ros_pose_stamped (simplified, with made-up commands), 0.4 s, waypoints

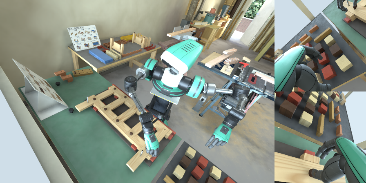R 654 74 86, 1 -2 -100, 52 85 -1, 33, tips 15 21 125, 24 69 125, 7 69 125, -10 41 66, -22 39 60. L 462 379 171, 2 1 -100, -96 28 -1, 67, tips 15 -6 124, 24 -88 125, 6 -88 125, -10 -40 66, -22 -39 60. Base. Camera 1078 53 849, -72 -24 -65, -44 89 16
right_pose: {position: {x: 0.6542, y: 0.0745, z: 0.0857}, orientation: {x: 0.269, y: 0.963, z: -0.006, w: 0.009}}
right_gripper: {position: 0.0331}
right_thumb: {thumb_x: 0.0150, thumb_y: 0.0212, thumb_z: 0.1250}
right_index: {index_x: 0.0237, index_y: 0.0694, index_z: 0.1255}
right_middle: {middle_x: 0.0066, middle_y: 0.0693, middle_z: 0.1252}
right_ring: {ring_x: -0.0100, ring_y: 0.0405, ring_z: 0.0659}
right_little: {little_x: -0.0216, little_y: 0.0388, little_z: 0.0600}
left_pose: {position: {x: 0.4623, y: 0.3795, z: 0.1711}, orientation: {x: -0.602, y: 0.799, z: -0.002, w: 0.008}}
left_gripper: {position: 0.0668}
left_thumb: {thumb_x: 0.0150, thumb_y: -0.0059, thumb_z: 0.1245}
left_index: {index_x: 0.0236, index_y: -0.0877, index_z: 0.1252}
left_middle: {middle_x: 0.0059, middle_y: -0.0877, middle_z: 0.1252}
left_ring: {ring_x: -0.0101, ring_y: -0.0403, ring_z: 0.0662}
left_little: {little_x: -0.0216, little_y: -0.0389, little_z: 0.0596}
base: {forward: 0.0000, left: 0.0000, turn_left: 0.000}

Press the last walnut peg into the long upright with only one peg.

right_pose: {position: {x: 0.6543, y: 0.0746, z: 0.0839}, orientation: {x: 0.269, y: 0.963, z: -0.002, w: 0.006}}
right_gripper: {position: 0.0330}
right_thumb: {thumb_x: 0.0194, thumb_y: 0.0218, thumb_z: 0.1247}
right_ring: {ring_x: -0.0101, ring_y: 0.0406, ring_z: 0.0660}
right_little: {little_x: -0.0214, little_y: 0.0388, little_z: 0.0600}
left_pose: {position: {x: 0.4631, y: 0.3796, z: 0.1700}, orientation: {x: -0.602, y: 0.799, z: -0.002, w: 0.007}}
left_gripper: {position: 0.0671}
left_thumb: {thumb_x: 0.0150, thumb_y: -0.0062, thumb_z: 0.1245}
left_index: {index_x: 0.0236, index_y: -0.0882, index_z: 0.1252}
left_middle: {middle_x: 0.0059, middle_y: -0.0878, middle_z: 0.1252}
left_little: {little_x: -0.0214, little_y: -0.0388, little_z: 0.0596}
